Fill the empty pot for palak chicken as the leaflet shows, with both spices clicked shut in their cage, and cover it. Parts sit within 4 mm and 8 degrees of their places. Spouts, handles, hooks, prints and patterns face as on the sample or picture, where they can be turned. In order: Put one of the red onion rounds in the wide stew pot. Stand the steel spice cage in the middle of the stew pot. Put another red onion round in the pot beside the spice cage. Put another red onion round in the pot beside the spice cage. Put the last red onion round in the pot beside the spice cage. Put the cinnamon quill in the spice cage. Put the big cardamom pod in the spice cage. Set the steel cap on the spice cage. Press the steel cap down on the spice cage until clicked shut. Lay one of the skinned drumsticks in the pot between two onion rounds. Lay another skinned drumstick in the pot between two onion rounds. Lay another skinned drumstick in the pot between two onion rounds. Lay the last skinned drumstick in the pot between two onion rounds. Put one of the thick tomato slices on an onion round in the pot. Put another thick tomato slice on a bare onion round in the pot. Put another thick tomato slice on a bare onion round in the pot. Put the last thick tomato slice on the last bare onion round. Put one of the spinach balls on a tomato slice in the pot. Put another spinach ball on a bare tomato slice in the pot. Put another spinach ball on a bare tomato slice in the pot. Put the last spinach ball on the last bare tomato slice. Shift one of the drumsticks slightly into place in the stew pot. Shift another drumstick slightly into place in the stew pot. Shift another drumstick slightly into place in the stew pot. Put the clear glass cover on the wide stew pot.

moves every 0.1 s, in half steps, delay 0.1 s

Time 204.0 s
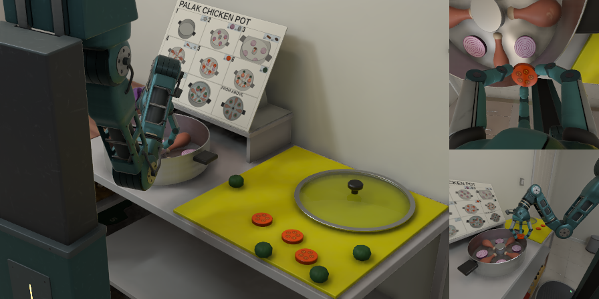C527 R454715681493600497542501409045t500469652i526515651m474515652e450703621

R431500582505476503500i497496499m503496499
R434500577503478502500t500505498i497496499m503496499
R448500562502484504500i497496499m503496499
R467500543503490502500i497496499m503496499
R485500521t500504499i496496499m503496499
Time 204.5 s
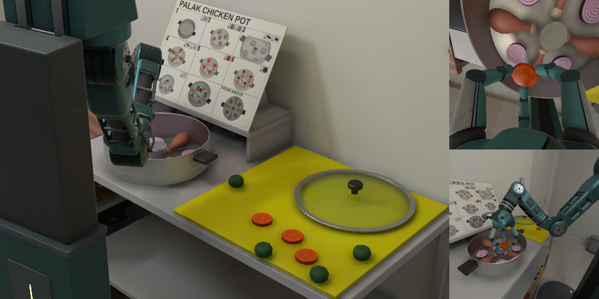C527 R436715702491600498561504421044t500470652i527515652m474515652e446697636

R496500507502498501500i496496499m504496499
Ri497496499m504496498
Ri497496499m504496498
Ri497496499m504496498
Ri497496499m504496499
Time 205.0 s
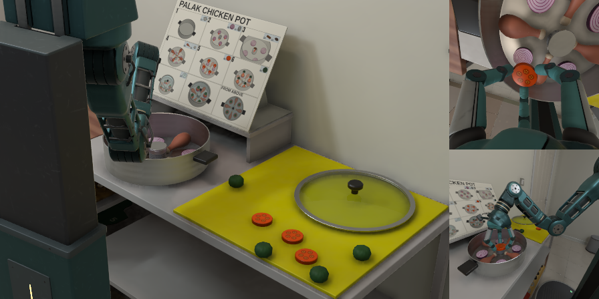C527 R434715705491600499563505422044t500470652i526515652m474515652e445695638

Ri497496499m504496499
Ri497496499m504496499
R498502499i497496499m504496499
R497520498i497496498m504496498
R494540499i497496498m504496498
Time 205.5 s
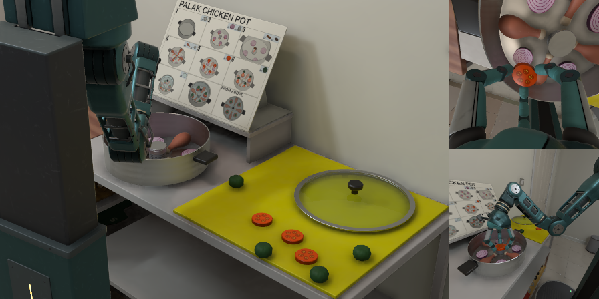C527 R434715705490600499562505422044t500470652i526515652m474515652e445696637

R491560499i497496499m504496498
R489570498i497496499m503496499
R490564497i497496499m503496499
R492548498i497496499m503496499
R494532499i497496499m504495499
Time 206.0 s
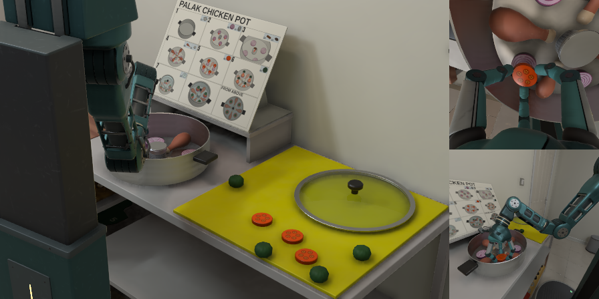C527 R432731705490600498562505422044t500470652i526515652m474515652e443699631

R497520498t500503499i498497499m503497499
R498510499t500501500i499499500m501499500
Rt500499500i501500500m499500500
Rt500498500i501501500m499501500
Rt500498500i502501500m498501500
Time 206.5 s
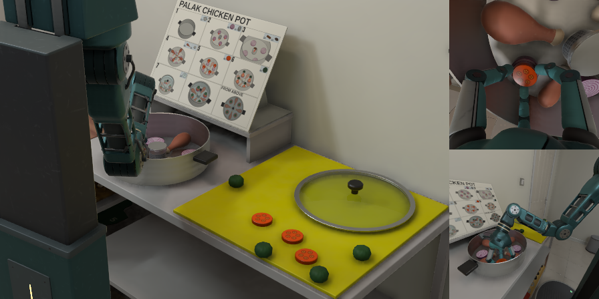C527 R431736704490600499563505422045t500469652i527515652m473516652e443701629

Rt500498500i502501500m498501500
Rt500496500i503502500m497502500
Ri503502500m497502500
Rt500497500
hold
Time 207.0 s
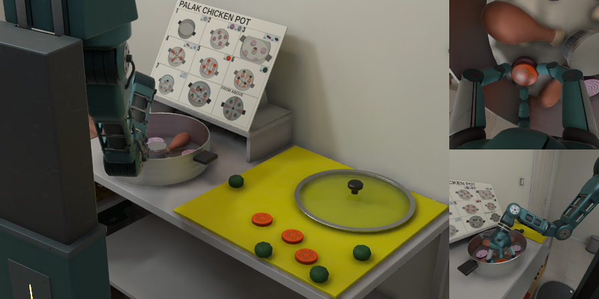C527 R431736704490600499563505422054t500465652i530517652m470518652e443701629

hold
hold
R503484502
R507464500500502500500i501500500
R519442493498506499500
R534428483498510499500t500497500i503502500m497502500
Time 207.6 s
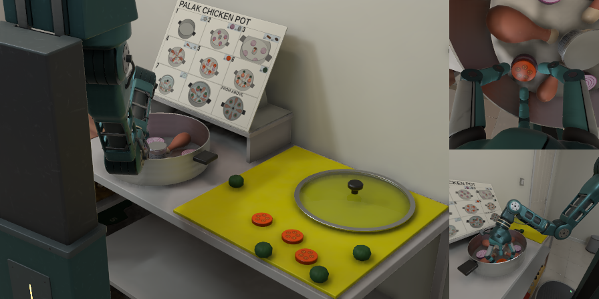C527 R432731704491600499562505421056t500463652i532518652m468518652e443700630

R554434465498514499500
R570452447497518498500m498501500
R577474435498522496500
R580492429498524496500
R580500429497526498500
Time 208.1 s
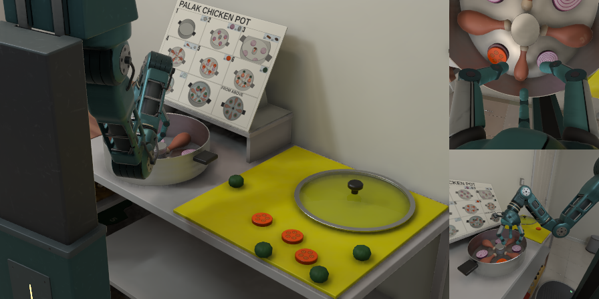C527 R450717691492600500548503412062t500461652i534520652m466520653e448701627

R580500429497528498500
R580502429498530496500
R580502429496532495500
R580500429496534495500
R580500429498534496500
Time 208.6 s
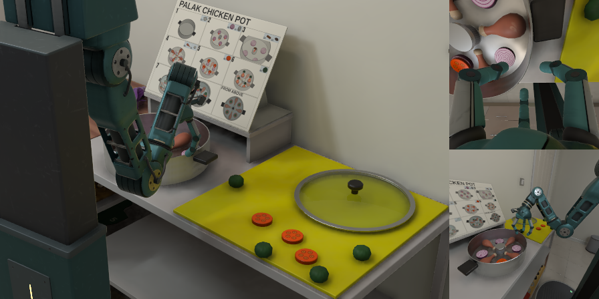C527 R472717672494600499521501402062t500461652i534520652m466520653e453705615

R580502429498536496500
R580502429498538496500
R582500430498538496500
R582500430498538496500
R580500429498536496500
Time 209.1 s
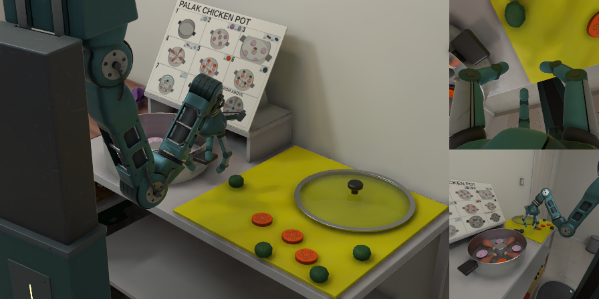C527 R494717652497600500485500401062t500461652i534520652m466520653e457706606

R580502429498536496500
R582506430499536497500
R582512430499536497500
R578522433498532496500
R571530438498528496500
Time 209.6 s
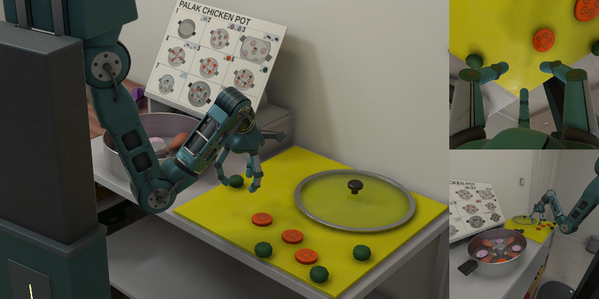C527 R517719633499600500453500412062t500461652i534520652m466520653e463706600

R551532454499520497500
R533528473499512497500
R513518489498506499500
hold
hold
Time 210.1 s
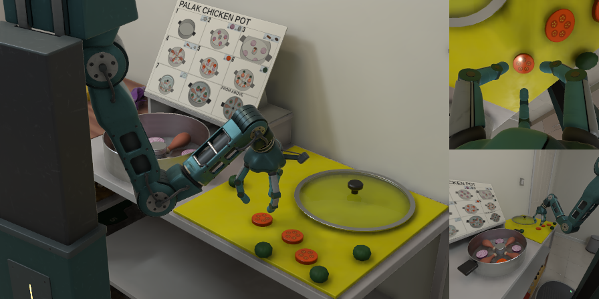C527 R527726624499600500441499419062t500461652i534520652m466520653e464706597

R500500500
hold
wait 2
R500520500
R500540500
R500546500
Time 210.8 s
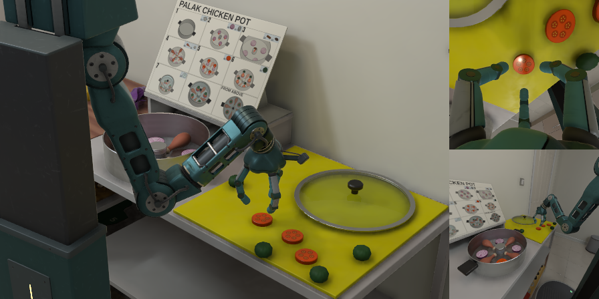C527 R527728624500600500441499419063t500461652i534520652m466520653e463706597

R502544501501500498500
R500534500
R500522500
R500512500
hold
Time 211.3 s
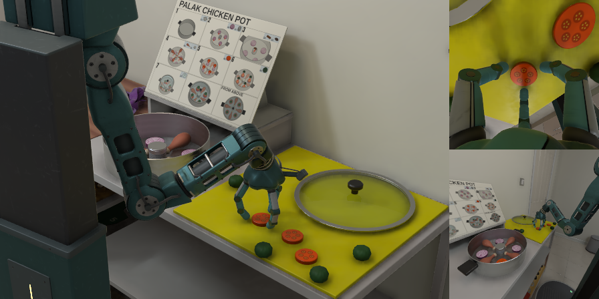C527 R527738624500600500441500419063t500461652i534520652m466520653e458707595

hold
Rt500505500i496497500m505497500
Rt500510500i491495500m510494500
Rt500511500i490494500m510494500
Rt500502499i497498499m503498499
Rt500504498i494496497m506496497
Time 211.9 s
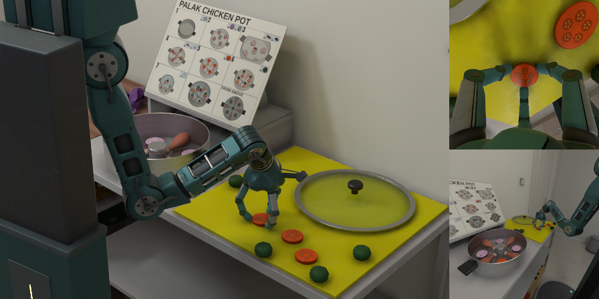C527 R527738624500600500441500419049t500468652i529517653m472516653e458707595

hold
Rt500505499i493496498m507496498
Rt500505499
hold
hold
R499482502
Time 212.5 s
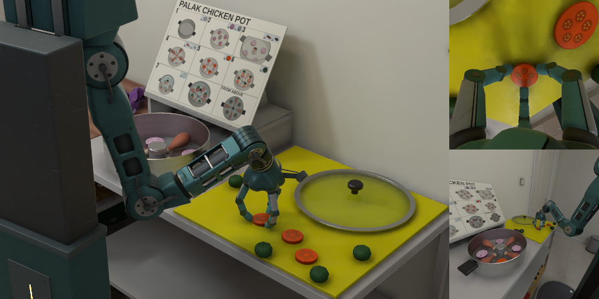C527 R527739624500600500441500419047t500468652i528516652m473516652e458707595

R497464505
R481448519500494500500
R462438535497488501500
R442446554497484501500
R430462565497478501500
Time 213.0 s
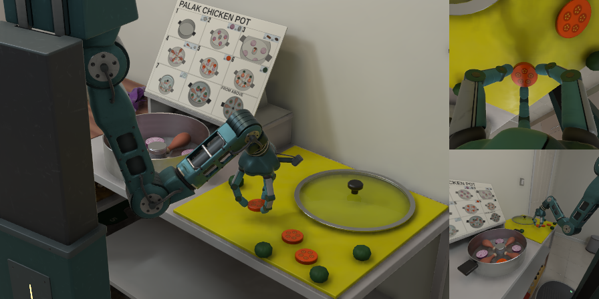C527 R523728628500600499445500417046t500469652i527516652m473516652e460707597

R422472570497474501500
R423474573497474501500
R423476573496470502500
R423478573496468502500
R423482573498466503500
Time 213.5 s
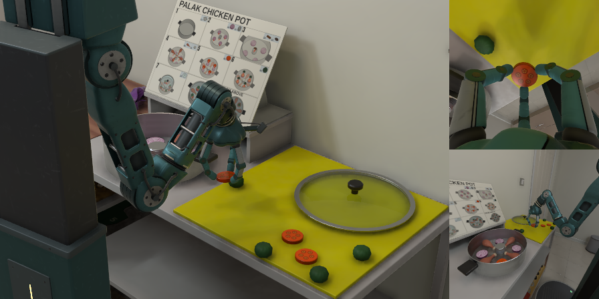C527 R502719647501600496466497406045t500469652i527515652m473516652e457707604

R423486573498464503500
R422488574496464502500
R420492573496466502500
R421494572498470503500
R423498573498476503500
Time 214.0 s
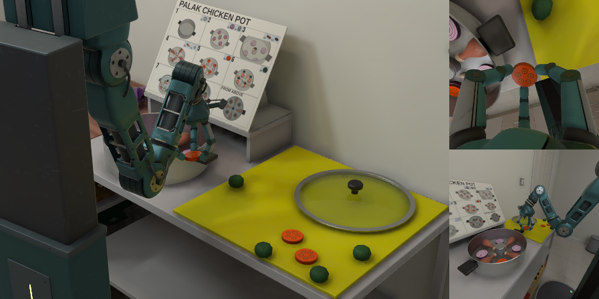C527 R480716667502600492499492400045t500469652i526515652m473515652e455705615

R423500573498482503500
R427500570499488502500i496498499m505496498
R443500555m505496498
R462500535502496501500m505495498
R481498516502498501500m505496498
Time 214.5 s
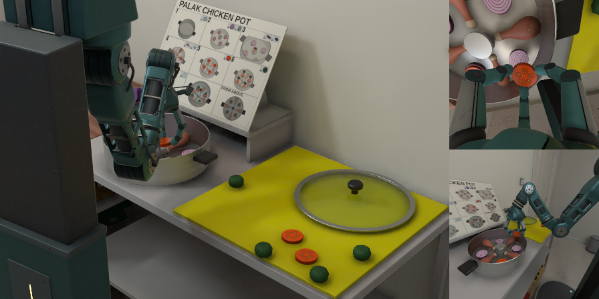C527 R461715685502599490514490402044t500469652i526515652m474515652e449701627

Rm504496498
Rm504496498
Rm504496499
Rm504496499
Rt500504499m504496499
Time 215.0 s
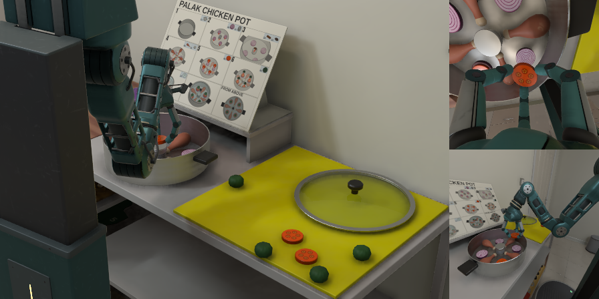C527 R458715687502600491515491402044t500469652i526515652m474515651e449701628

Rm504495498
Rm504495498
R500504500m504495498
R501520498m504495498
R501540494m504495498
R500560488m504495499
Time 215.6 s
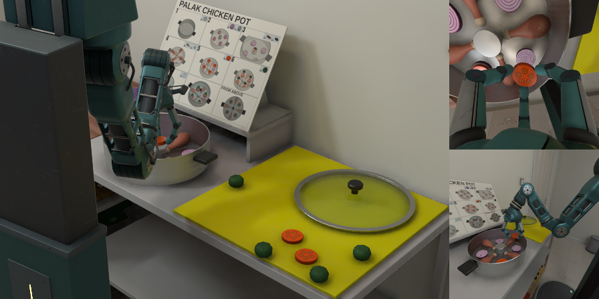C527 R458717687502600491515491402044t500470652i526515652m474515652e448701627

R501572487m504495499
R502564489500500500500m504495499
R501546491m504495498
R500532496m504495498
R499522497t500503499i498498499m503496498
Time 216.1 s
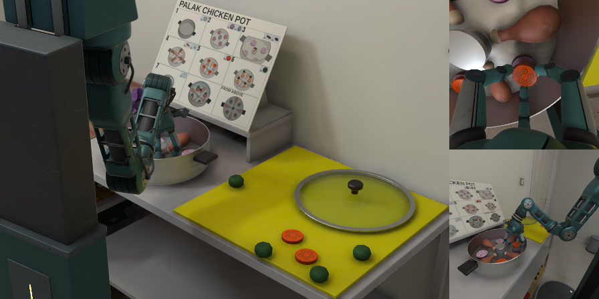C527 R459733684501600490515490402044t500470652i526515652m474515652e446705616

R501510498t500501500i499499500m501499500
Rt500499500i501500500m499500500
Rt500498500i501501500m499501500
Rt500498500i502501500m498501500
Rt500497500i502501500m498501500
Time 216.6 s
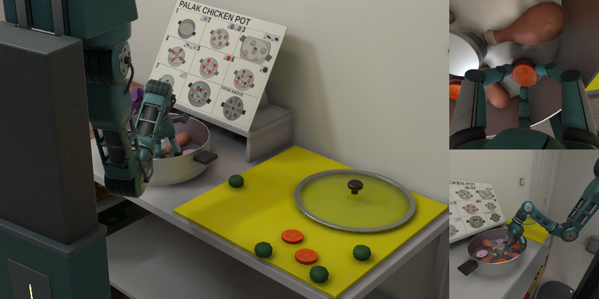C527 R459736684501600491515491402047t500468652i527516652m473516652e446706615

Rt500497500i503502500m497502500
Rt500497500m497502500
Ri502501500
Ri502501500
Rt500499500
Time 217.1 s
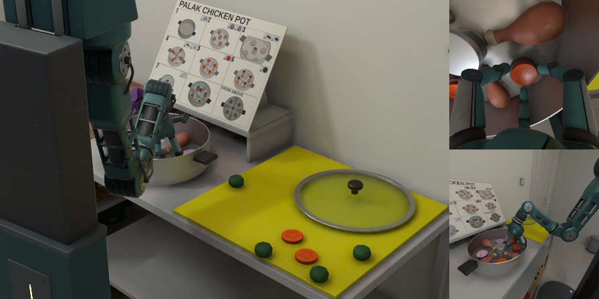C527 R459736684501600491515490402056t500464652i531518652m469518652e446706615

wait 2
R499484502
R500466504
R502440508500496500500
R510424503500494500500t500497500i502501500m497502500
R534432479502498501500
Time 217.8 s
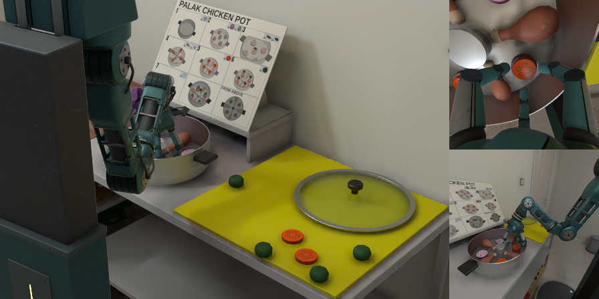C527 R459729685502600491516491402057t500463652i532518652m469518652e447705619

R558452451502506501500
R570474435500514500500
R574492428501520498500
R577500427501526498500
R577502427501532498500
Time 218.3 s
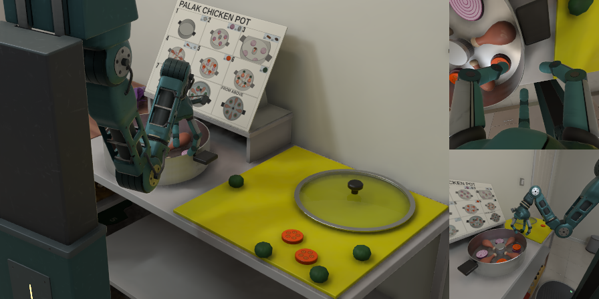C527 R474717672501600493508493401062t500461652i534519652m466520652e453704617

R576500429502534497500
R576500429502536497500
R575500426501536498500
R575500426501536498500
R576500429502536497500
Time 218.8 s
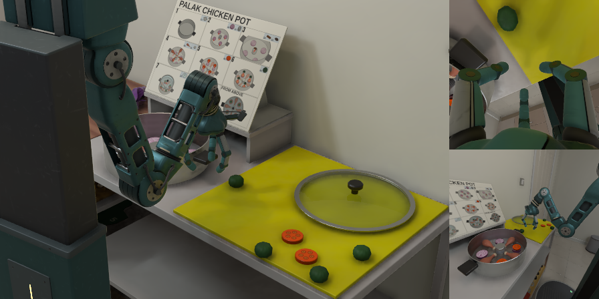C527 R495717652500600495476495403062t500461652i534519652m466520652e457706607

R576500429502536497500
R576500429501534498500
R576500429501534498500
R577502427501534498500
R577502427499534497500
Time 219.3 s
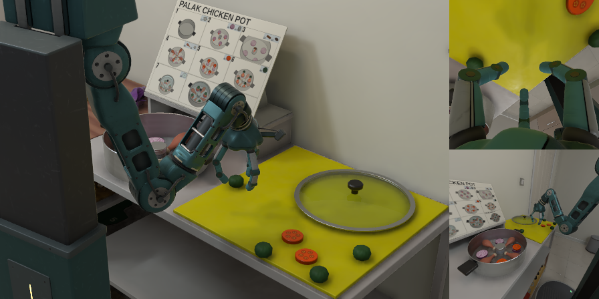C527 R516717632500600498445498417062t500461652i534519652m466520652e463706601

R576506429499534497500
R573512430501536498500
R571522433501536498500
R565530439501534498500
R549530455501526498500
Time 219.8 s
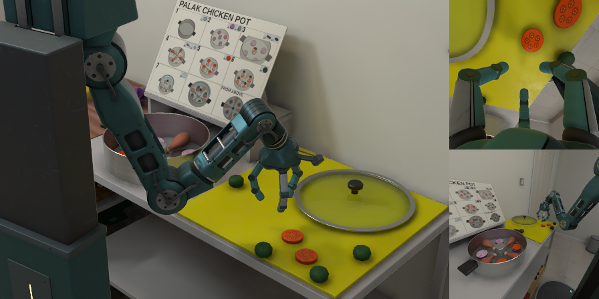C527 R537721613500600499420499440062t500461652i534519652m466520652e471703595

R529528471500518500500
R513516487
R503504499
R501500503499500497500
R499500502
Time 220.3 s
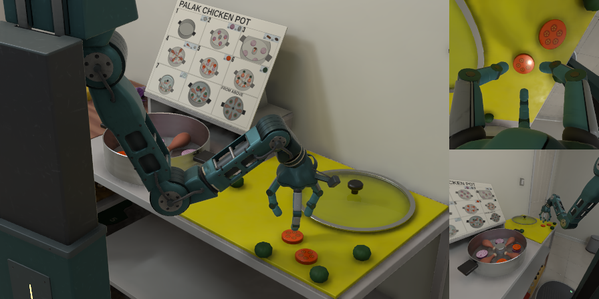C527 R544726605499600500412499452062t500461652i534519652m466520652e473703593

hold
hold
R500520500
R500540500
R500548500
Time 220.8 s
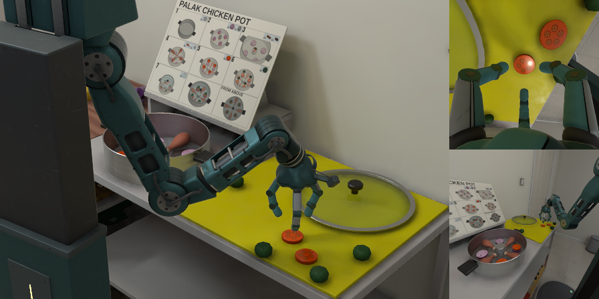C527 R544728605500600500412500452062t500461652i534519652m466520652e472703593

R500546500
R499536502
R500522500
R500510500
hold
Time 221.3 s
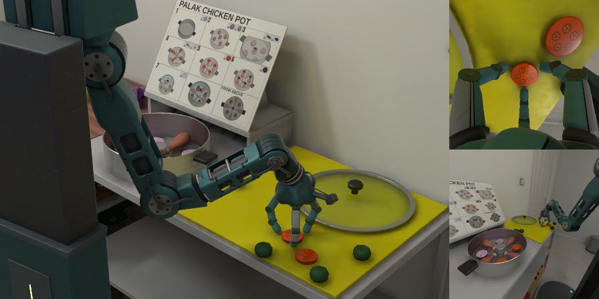C527 R544738605500600500412500452062t500461652i534519652m466520652e467705593

hold
Rt500505500i496498500m504497500
Rt500510500i491495500m509495500
Rt500511500i490494500m510494500
Rt500501500i497499500m503498500
Rt500503499i494497498m506496498
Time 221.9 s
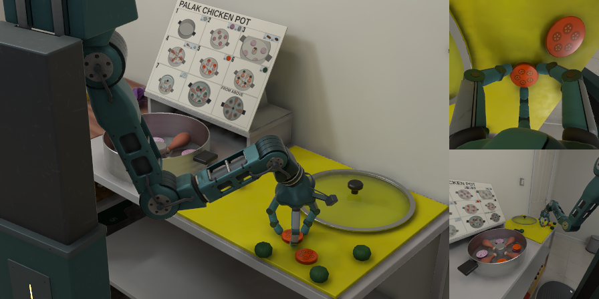C527 R544739605500600500412500452049t500468652i528516652m471517652e467705593

Rt500504498
Rt500506499i493496498m507496498
Rt500506499
Ri493496498
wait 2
R500484500
R497466505500498500500
R487448522500488500500
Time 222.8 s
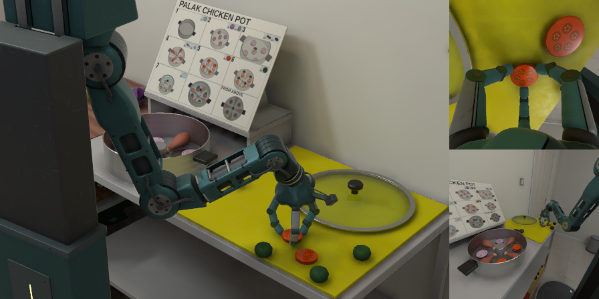C527 R544737605500600500412500452046t500469652i527516652m473516652e468705593

R474440543499478497500
R459450564498470496500
R447468580497464498500
R443476587498462499500
R444480588498460499500
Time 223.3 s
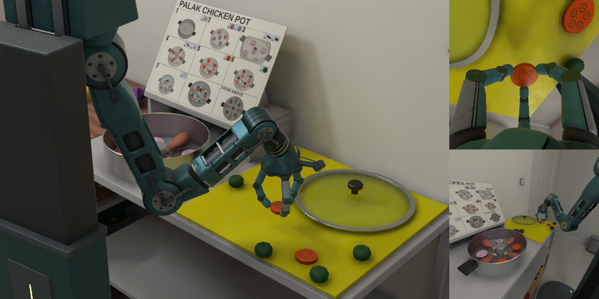C527 R535725619503600498425501434046t500469652i527516652m473515652e467705597

R445482586497464498500
R445482586498468496500
R443482587499468497500
R443482587497470498500
R444482588497470498500
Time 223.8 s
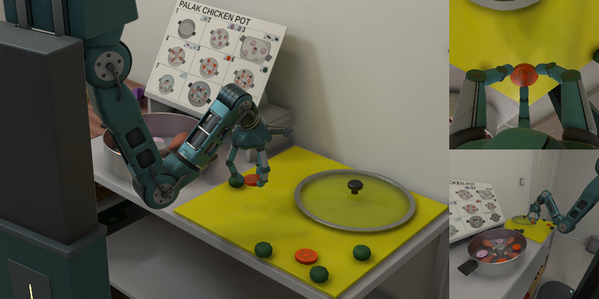C527 R520719643507600497452501412045t500470652i527516652m474515652e464705605

R444484588498470496500
R443488587497470498500
R443490587497470498500
R443492590497472498500
R443496590497474498500
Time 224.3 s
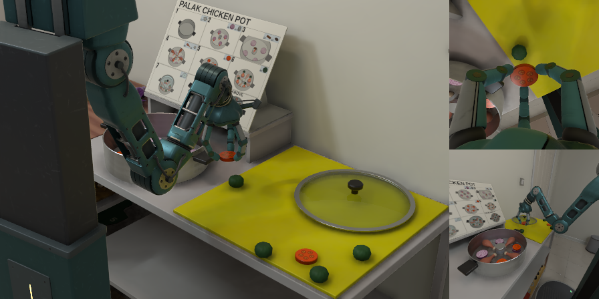C527 R504715667511599495479498402045t500470652i527516652m474515652e462703616

R443498587497478498500
R443498587498482496500i494495498
R443498590498490496500
R443500590499498497500i494495498
R444500585502502497500i494495498
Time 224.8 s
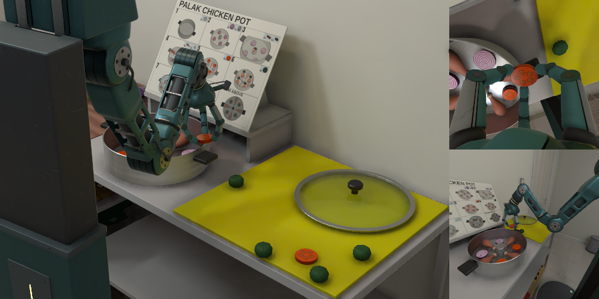C527 R488715692515599493497494400045t500470652i527516652m474515652e458698631

R447500580502504497500i494495498
R459500564501504498500i494495498
R472498542501502498500i494495498
R488498521i495495498m505498499
Ri495495498
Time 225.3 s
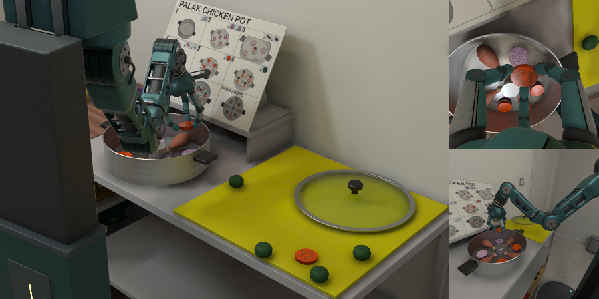C527 R476715711518598492494493400044t500470652i526515652m474515652e452691642

Ri495495498
Ri495495498
Ri495495498
Ri495495498
Ri495495498
Ri495495498
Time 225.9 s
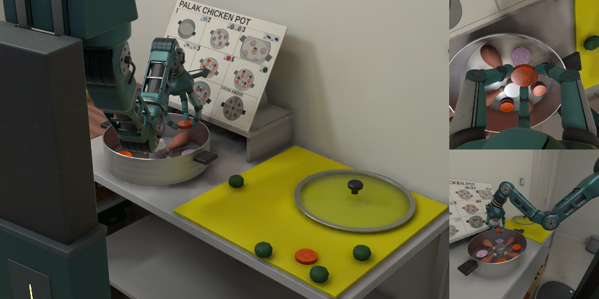C527 R475715712518598493494494400044t500470652i526515652m474515652e452691643

R500504500i495495498
R503520499i495495498m504498499
R506540501500502500500i495494498
R511560502i495494498
R512572500i495494498
R510564499i495494498
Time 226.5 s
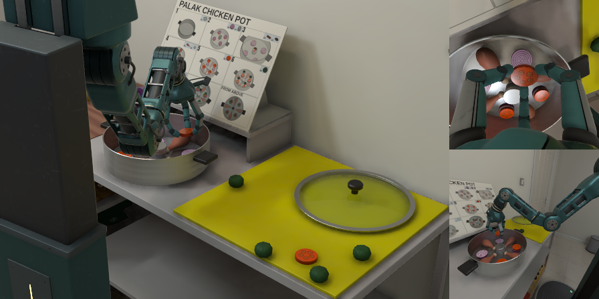C527 R477723712518598493493494400044t500470652i526515652m474515652e451693640

R507546500t500504498i495495498
R504532500i495495498
R503522502t500503499i496498499m505497498
R502510501t500499501i501500500m501500499
Rt500492503i507504502m494503501
